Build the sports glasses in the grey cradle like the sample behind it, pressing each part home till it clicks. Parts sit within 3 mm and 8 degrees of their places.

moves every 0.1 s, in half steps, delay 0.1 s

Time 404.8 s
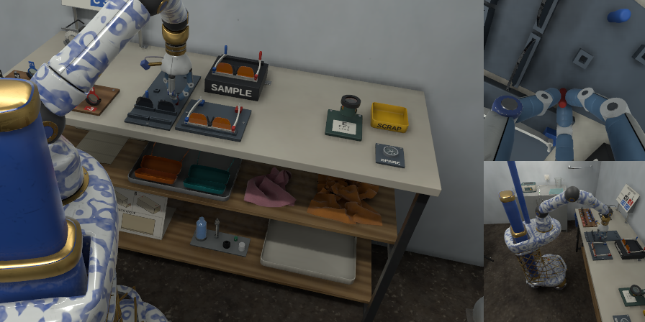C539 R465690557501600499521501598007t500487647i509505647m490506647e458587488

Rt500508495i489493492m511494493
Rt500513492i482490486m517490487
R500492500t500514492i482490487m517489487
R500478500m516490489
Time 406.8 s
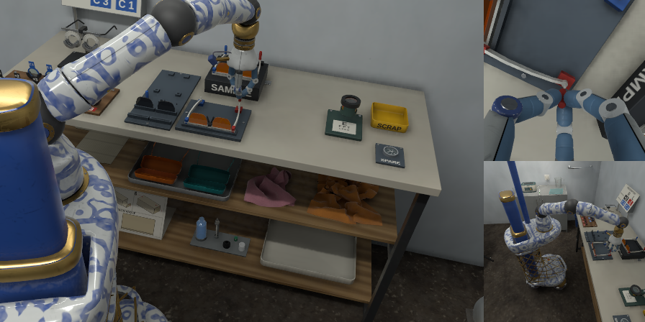C539 R513680551501600498521502598004t500488646i507504646m492505646e472600484

hold
hold
hold
R499502502
R498506503499500502500
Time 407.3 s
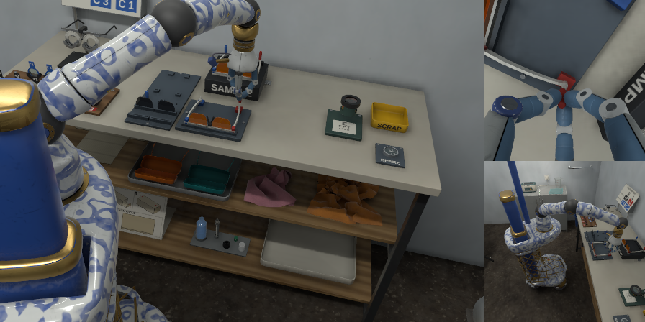C539 R513681551502600498521501598004t500488646i507504646m492505646e472601484

R498508503
R499508502
R500512500
R500516500
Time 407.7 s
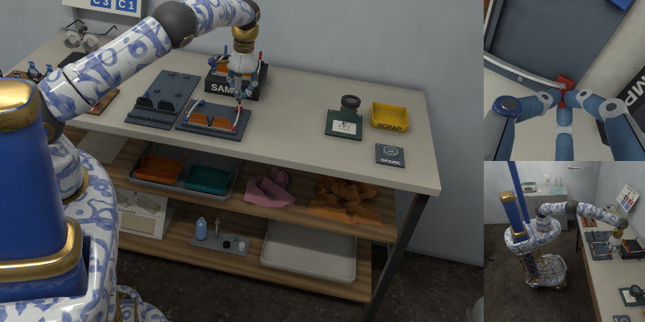C539 R513682552501600498521502598004t500488646i507504646m492505646e472602485

R500516500
R500516500
R500518500
R500516500
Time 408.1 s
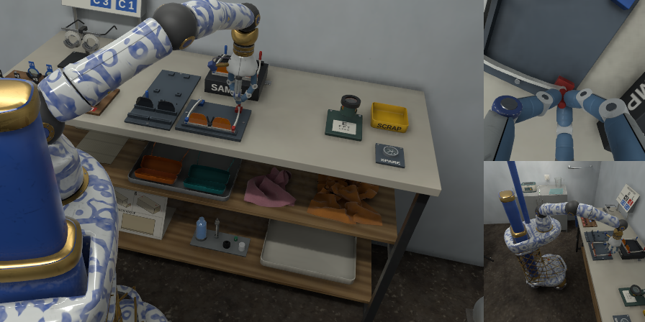C539 R513685552501600498521502598004t500488646i507504646m492505645e473603485

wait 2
R500510500
R500504500
R500498500t500514493i485489490m514488490
R500492500
